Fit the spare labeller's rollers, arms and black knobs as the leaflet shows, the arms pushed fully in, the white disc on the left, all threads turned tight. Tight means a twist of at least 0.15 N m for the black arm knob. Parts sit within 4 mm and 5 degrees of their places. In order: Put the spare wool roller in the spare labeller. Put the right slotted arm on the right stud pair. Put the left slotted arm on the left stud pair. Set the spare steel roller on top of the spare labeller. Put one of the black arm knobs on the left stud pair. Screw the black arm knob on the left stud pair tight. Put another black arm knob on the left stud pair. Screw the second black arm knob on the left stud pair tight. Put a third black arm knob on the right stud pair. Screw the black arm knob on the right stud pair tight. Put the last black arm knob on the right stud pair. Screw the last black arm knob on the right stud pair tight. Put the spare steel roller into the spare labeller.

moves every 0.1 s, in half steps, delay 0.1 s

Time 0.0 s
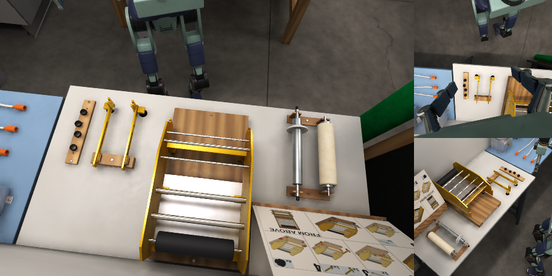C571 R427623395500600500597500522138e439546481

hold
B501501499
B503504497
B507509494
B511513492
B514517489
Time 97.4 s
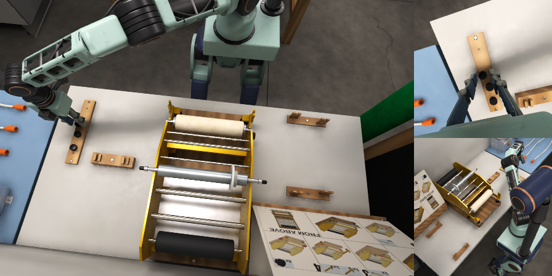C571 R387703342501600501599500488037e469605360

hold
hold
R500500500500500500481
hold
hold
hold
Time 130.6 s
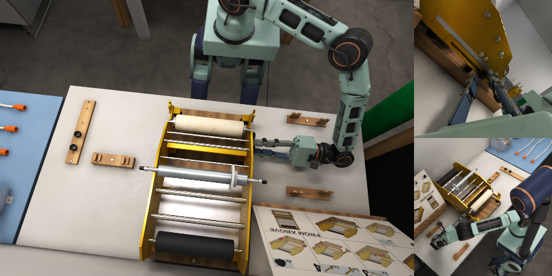C571 R550696314401501511502403525029e600627359

R500500500616500489500
R500500500616500489500
R500502500609500489500
R500502500568500494500e488498490
R500500500524500499500
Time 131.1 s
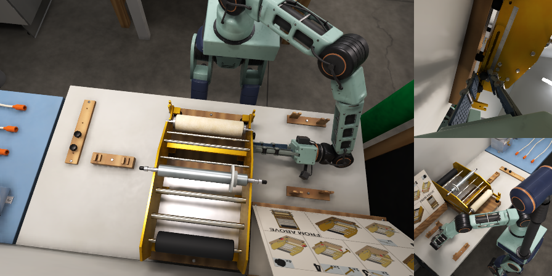C571 R550696314401501511493422437029e593625352

hold
hold
R499500502450500504488
R500500500401500510500
R500500500383500512500
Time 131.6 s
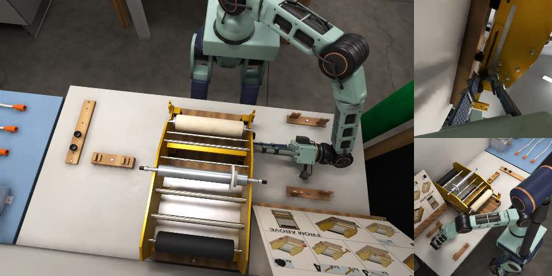C571 R550695314401500511495411455026e594625353

R502502501384500511500e528510530
R502502501382500510500
R502502501382500510500
R502502501382500510490e533520538
R502500501384498511500
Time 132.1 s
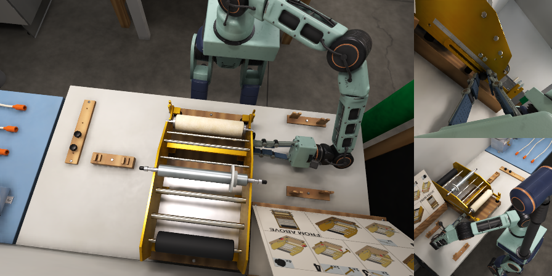C571 R550695313401500512507421560023e601629360

R502500501384498511500
R501500503383500512500
R501500503381500511500
R502498504381500511500
R502498504383500512500e521538537
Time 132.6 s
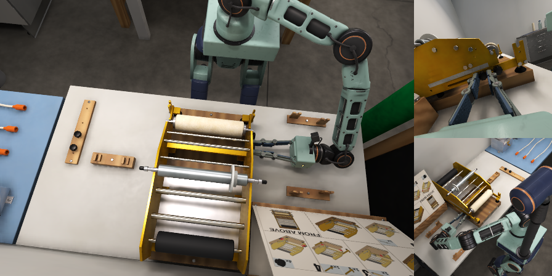C571 R550696313401501511511520597022e608635370

R502498504390500512500
R502498504416500508500
R502498504445500505500
R502500504459502504500
R502500504462502504500
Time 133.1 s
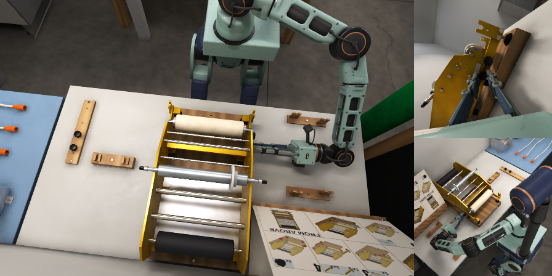C571 R549696313401501510506584554022e612642377

R502500504462502504500
R504500505456502505500e504524517
R503500507429500507500
R503500507406500509500
R504500505435502505500
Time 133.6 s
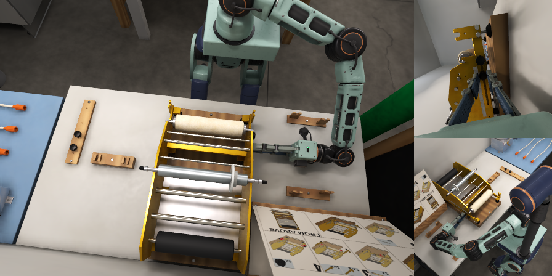C571 R549696313401500510500600494022e613650383

R504500505477502502500
hold
hold
R500500500500500500500
hold
hold
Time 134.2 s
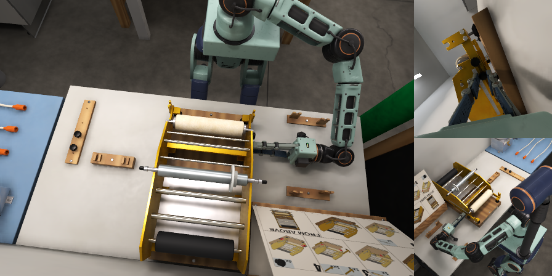C571 R549695313401500510498598483022e613652383

hold
R502500504549502494510
R501500506599502490507
R500500504615500488500
R500502500615500488500e491464470
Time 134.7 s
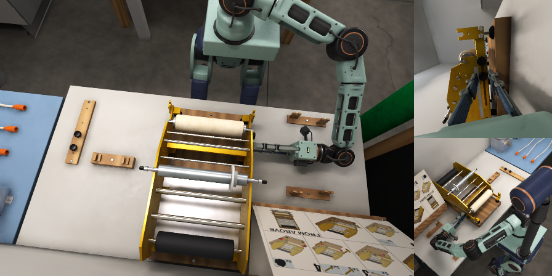C571 R550695314401501511505592540029e612644378

R500500500614500490500
R500500500614500490500
R500500500614500490500
R497498501614500490500
R498496503614502490500e481470466
